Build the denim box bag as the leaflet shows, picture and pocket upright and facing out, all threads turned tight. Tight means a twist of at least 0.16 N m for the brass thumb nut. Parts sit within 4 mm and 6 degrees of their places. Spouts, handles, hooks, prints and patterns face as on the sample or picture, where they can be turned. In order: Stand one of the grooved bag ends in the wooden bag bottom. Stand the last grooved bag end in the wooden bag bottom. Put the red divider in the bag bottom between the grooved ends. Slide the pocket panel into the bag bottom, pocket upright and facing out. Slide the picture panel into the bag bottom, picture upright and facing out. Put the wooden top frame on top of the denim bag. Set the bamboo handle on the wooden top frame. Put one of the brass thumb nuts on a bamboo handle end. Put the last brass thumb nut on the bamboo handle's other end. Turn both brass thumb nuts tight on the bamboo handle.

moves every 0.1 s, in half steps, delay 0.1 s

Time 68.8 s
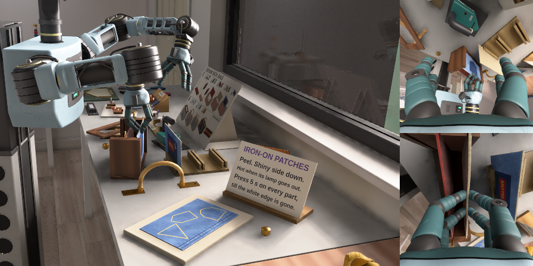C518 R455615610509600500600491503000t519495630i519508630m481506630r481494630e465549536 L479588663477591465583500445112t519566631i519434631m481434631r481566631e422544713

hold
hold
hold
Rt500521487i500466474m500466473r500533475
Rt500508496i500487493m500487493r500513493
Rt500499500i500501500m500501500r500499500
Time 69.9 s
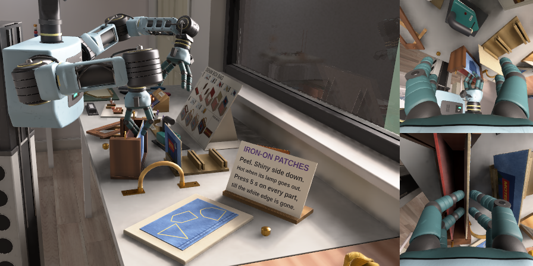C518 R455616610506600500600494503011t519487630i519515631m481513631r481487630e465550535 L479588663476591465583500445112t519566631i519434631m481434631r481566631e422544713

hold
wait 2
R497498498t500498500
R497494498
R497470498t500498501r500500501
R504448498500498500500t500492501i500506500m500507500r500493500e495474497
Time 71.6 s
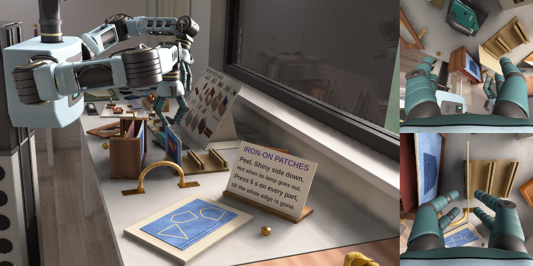C518 R482606607503600501595497531026t519479630i519521631m481521631r481479631e465550531 L479588663477591465583500445112t519566631i519434631m481434631r481566631e422544713

hold
hold
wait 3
R498520499501498498500t500504500i500496500m500495500r500504500
R498540499
R501556498r500505500
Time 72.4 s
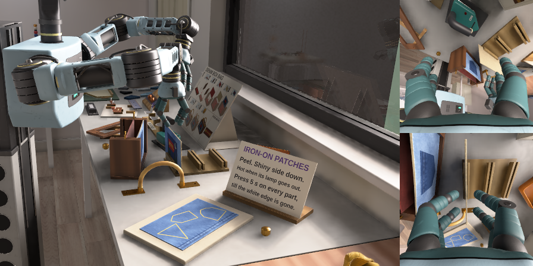C518 R482607607504600501595496531023t519481630i519520631m481519631r481480631e465550531 L478588663477591465583500445112t519566631i519434631m481434631r481566631e422544713

R501556498m500499500r500501500
R499542497t500507498i500488496m500488496r500512496
Rt500502500i500498500m500498500r500502500
Rt500509497i500485494m500484494r500516494
Rt500501502i500500502m500500502r500500502
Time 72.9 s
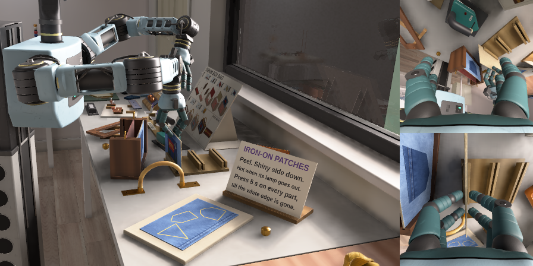C518 R482616607504600501595496532008t519487630i519511629m481511629r481489629e466554531 L479588663476591465583500445112t519566631i519434631m481434631r481566631e422544713

R498500499t500501502i500500502m500499502r500501502
Rt500497502i500504503m500503502r500497502
Rt500512495i500482492m500481491r500519491
Rt500525485i500465476m500465475r500535475
Rt500530479i500459465m500459464r500541464
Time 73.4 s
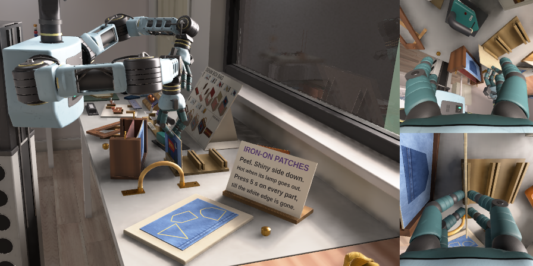C518 R482616607504600501595496532000t519492629i519506629m481507630r481493630e466554532 L479588663476591465583500445112t519566631i519434631m481434631r481566631e422544713

R497496498t500527481i500462467m500460465r500540465
R497482498t500526483i500463468
R497464498
R497450498
R495442497
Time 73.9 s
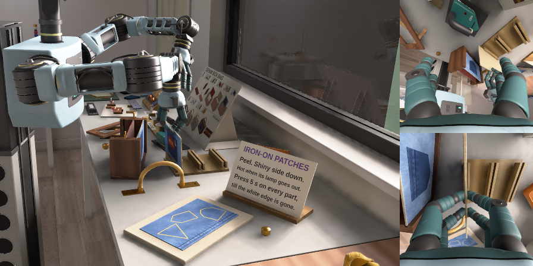C518 R482613608504600502595495532000t519493629i519506629m481506629r481493629e466553531 L479588663476591465583500445112t519566631i519434631m481434631r481566631e422544713

R495440497
R495444497
R497460498
hold
hold
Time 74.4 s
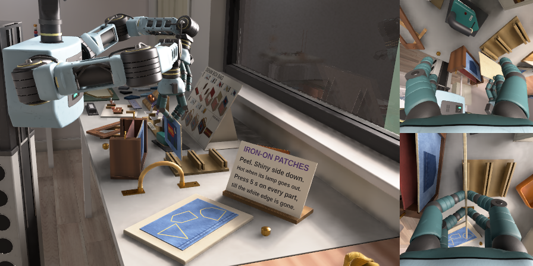C518 R482603607504600502595496532000t519493629i519506629m481506629r481493629e465548531 L478588663476591465583500445112t519566631i519434631m481434631r481566631e422544713

hold
hold
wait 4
R497472498500504500500
R497442498498506499500
R488408500497510501500
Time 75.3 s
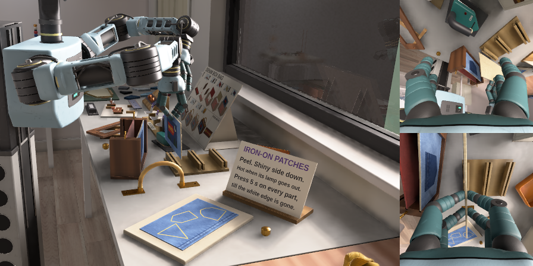C518 R482599607504600501595496530000t519493629i519506629m481506629r481493629e465547531 L479588663476591465583500445112t519566631i519434631m481434631r481566631e422544713

R477390499496514502500
R454384501496518502500
R430392504496520502500e478440515
R403416506496522502500e478444515
R383440507495522504500
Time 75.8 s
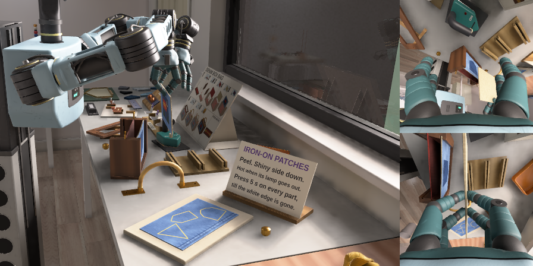C518 R472578608503600499598497519000t519493629i519506629m481506629r481493629e461536534 L479588663476591465583500444112t519566631i519434631m481434631r481566631e422544713

R370462508495522504500
R364480507495522504500
R364498507497520505500
R370514505497520505500
R400536504498516503500t500525484m500461465r500540465e494492520
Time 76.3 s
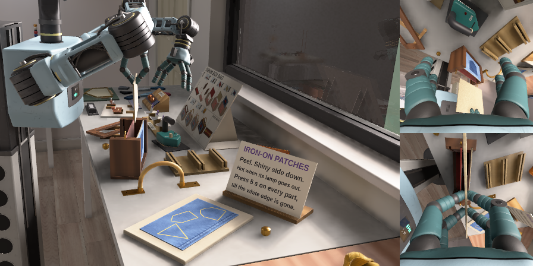C518 R447574610501600496600499505000t519493629i519506629m481506629r481493629e458530538 L478588663476591465583500444112t519566631i519434631m481434631r481566631e422544713

R434554502e500502514
R467550500
R485534497501502503500
R492518497
hold
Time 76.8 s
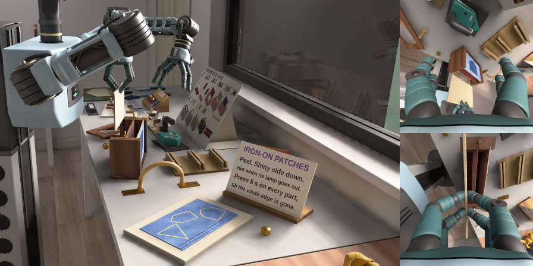C518 R439582611500600495600500500000t519493629i519506629m481506629r481493629e458530539 L479588663476591465583500445112t519566631i519434631m481434631r481566631e422544713

R497502498
hold
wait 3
R498504499
R498510499
R498514499
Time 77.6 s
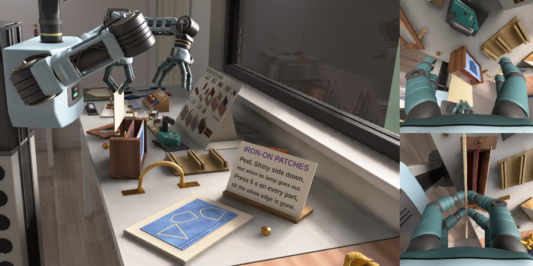C518 R439583611499600495600501500000t519493629i519506629m481506629r481493629e458530539 L479588663476591465583500445112t519566631i519434631m481434631r481566631e422544713

R497514498
R497512498
R498508499501502498500
R497506498503502499500
R498506496506500499500
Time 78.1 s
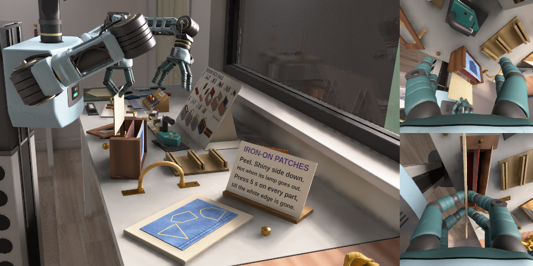C518 R439585611499600495600500500000t519493629i519506629m481506629r481493629e459531539 L479588663476591465583500445112t519566631i519434631m481434631r481566631e422544713

R498508492506500499500
R498510492506500499500
R498510492504500501500
R498510496
hold
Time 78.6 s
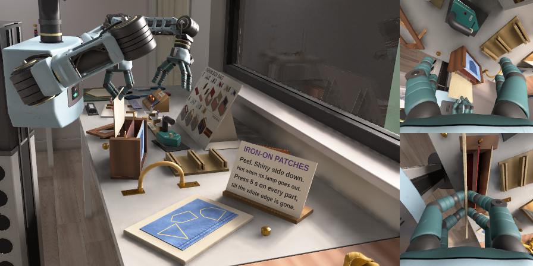C518 R439587610500600499600500499000t519493629i519506629m481506629r481493629e460533537 L479588663476591465583500445112t519566631i519434631m481434631r481566631e422544713

hold
hold
R498500496t500524485m500461464r500540464
hold
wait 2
R498516496
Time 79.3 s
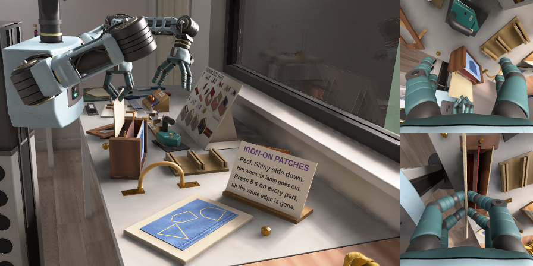C518 R439588610499600499600501500000t519493629i519506629m481506629r481493629e460533537 L479588663476591465583500445112t519566631i519434631m481434631r481566631e422544713

R498534496503500499500
R498558496502500501500
R498574499502500504500
R498590496500500507500
R497598498502500508500
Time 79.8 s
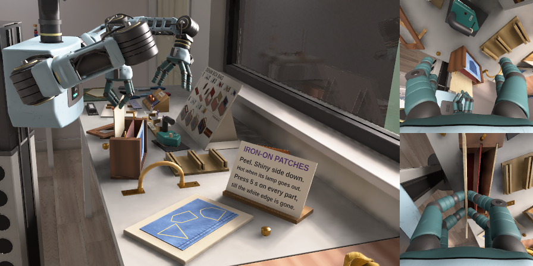C518 R439596610499600500600501500000t519493629i519506629m481506629r481493629e461536537 L478588663477591465583500445112t519566631i519434631m481434631r481566631e422544713

R497590498
R497574498501500506500
R497554498500500500500
R497538498499500497500
R498526499501500491500
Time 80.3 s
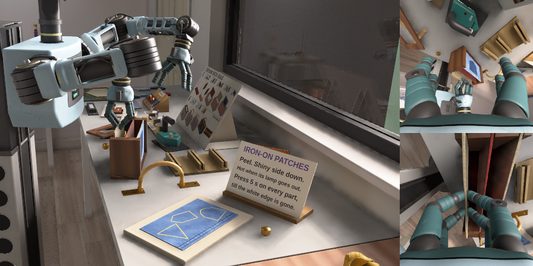C518 R439613610495600500600505499000t519493629i519506629m481506629r481493629e464545538 L479588663477591465583500445112t519566631i519434631m481434631r481566631e422544713

R499516497502500489500e496492509
Re496488507
hold
hold
hold
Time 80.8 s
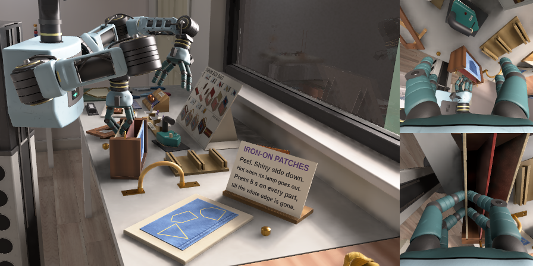C518 R439616610499600500600501499000t519493629i519506629m481506629r481493629e464543539 L478588663477591465583500445112t519566631i519434631m481434631r481566631e422544713

R497502498500500500500t500518490i500470478m500467475r500533475 L475508520504500498500
Rt500507497i500489494m500487493r500513493 L448518543509502494500
R497500498t500499500i500501500m500501500r500499500 L421528570513502492500
Rt500497500i500503500m500503500r500497500 L405534583517502489500
Rt500496500i500504500m500504500r500496500 L399536592518502488500
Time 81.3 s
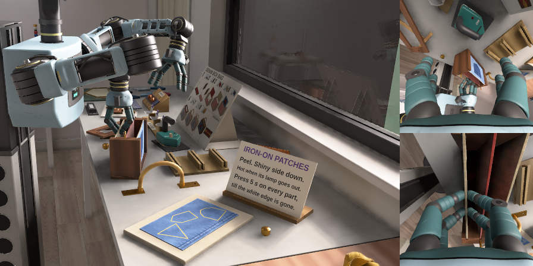C518 R439616610499600500600501499000t519491629i519508629m481508630r481491630e464543539 L471591670479593469583500444112t519566631i519434631m481434631r481566631e410552718

R499496497 L395538594519502489500
R499470497 L395540594519502489500
R502442494500504500500t500494501i500508501m500508501r500493501 L393542595519502489500e375592487
R514428483496524499500t500481501i500520501m500520501r500480501 L393544595519502489500e366568474
R528430468490548501500t500470502i500532502m500532502r500469502 L393550595521502490500e359540463
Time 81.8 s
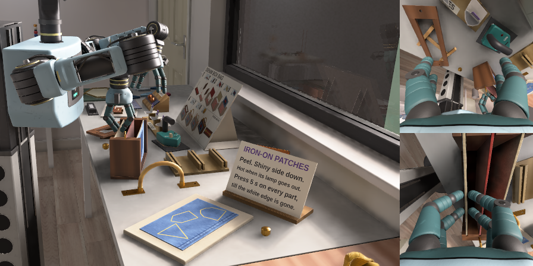C518 R439611609499600500600501498012t519485630i519514630m481514630r481486630e463541537 L451599689488597480582498443112t519566631i519434631m481434631r481566631e385573719

R540444457487570501500t500468501i500534501m500534501r500467501 L399564589521502490500e357516452
R549460451485580505500t500478500r500476500 L410582579523502491500e359488446
R553470449485586505500 L427602564521502490500e374466444
R554476447486586507500 L444616549521504490500
R555478445487586508500 L463614531518504490500
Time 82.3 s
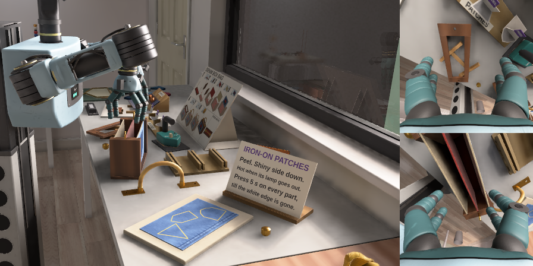C518 R448601601495600493587501451083t519450631i519549631m481549632r481451632e461536529 L433615706496600492582499442112t519566631i519434631m481434631r481566631e359573709

R555478445488586511500t500499500 L477602516514502493500
R553478444488586511500 L487570506509502494500
R553478444490588512500 L493538500
R553478444491588513500
R553478444493586514500e482498443
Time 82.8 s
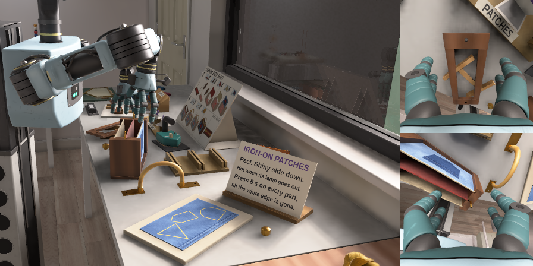C518 R459597590482598492544501410085t519449631i519550631m481551631r481450631e459536518 L430631709499600499581500441112t519566631i519434631m481434631r481566631e354570705

R554478442496586517500e481498442
R554478442497586515500
R553478441500586514500
R553478441502586516500
R551478440505586515500
